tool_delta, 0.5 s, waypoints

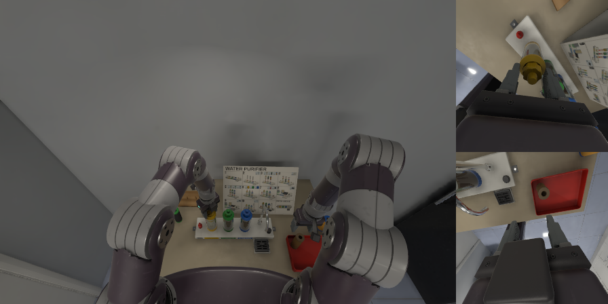R 306 746 305, 0 100 -1, 100 0 -1, 59. L -89 812 410, 0 100 -1, 77 0 64, 48. Base. Camera 1018, 0 70 71, 100 0 0

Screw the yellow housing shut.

R500500500 L500500500500500362500 B500500500
